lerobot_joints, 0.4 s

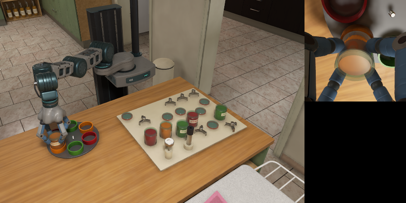R joints 74 -20 75 7 -50 90 -23, 481 -569 78, 9 -11 -99, 94 33 5, 51, tips 0 -35 156, 35 0 156, 0 35 156, -35 0 156. Torso joints 580. Base. Camera 1381 -676 847, -67 46 -58, 56 83 0
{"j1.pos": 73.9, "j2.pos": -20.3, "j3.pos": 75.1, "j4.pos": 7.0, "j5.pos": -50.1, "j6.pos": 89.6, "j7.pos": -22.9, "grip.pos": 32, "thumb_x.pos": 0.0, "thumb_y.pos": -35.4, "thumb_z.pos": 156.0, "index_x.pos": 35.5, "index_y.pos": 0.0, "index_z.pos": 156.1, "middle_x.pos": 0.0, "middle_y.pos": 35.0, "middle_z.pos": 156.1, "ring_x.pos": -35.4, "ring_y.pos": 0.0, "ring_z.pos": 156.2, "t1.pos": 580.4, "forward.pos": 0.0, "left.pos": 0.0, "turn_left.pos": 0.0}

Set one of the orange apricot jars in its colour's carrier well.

{"j1.pos": 74.3, "j2.pos": -20.6, "j3.pos": 77.7, "j4.pos": 4.4, "j5.pos": -50.7, "j6.pos": 89.5, "j7.pos": -22.2, "grip.pos": 23, "thumb_x.pos": 0.0, "thumb_y.pos": -30.4, "thumb_z.pos": 154.0, "index_x.pos": 26.5, "index_y.pos": 0.0, "index_z.pos": 153.1, "middle_x.pos": 0.0, "middle_y.pos": 27.0, "middle_z.pos": 153.1, "ring_x.pos": -26.4, "ring_y.pos": 0.0, "ring_z.pos": 153.2, "t1.pos": 580.5, "forward.pos": 0.1, "left.pos": 0.0, "turn_left.pos": 0.0}
